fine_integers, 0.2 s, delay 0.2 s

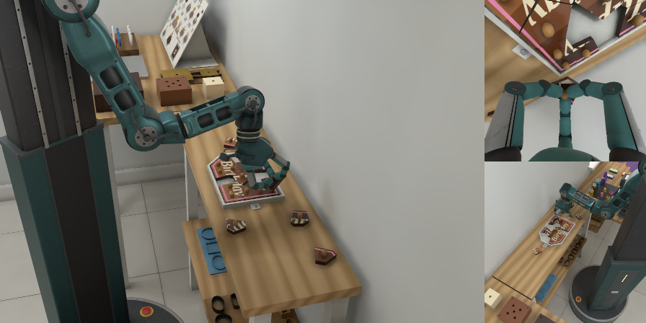R 306 389 69, 24 48 -84, -2 87 49, 8, tips 0 -13 135, 10 6 135, -10 6 135. Base. Camera 1023 -498 856, -58 61 -54, 71 70 3
30595,38889,6900,571,28013,7407,804,0,-1328,13510,1015,586,13539,-1035,597,13536,0,0,0

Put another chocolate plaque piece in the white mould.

25059,41542,6365,-9676,27163,4764,0,0,-911,13223,316,186,13039,-336,198,13036,0,0,1
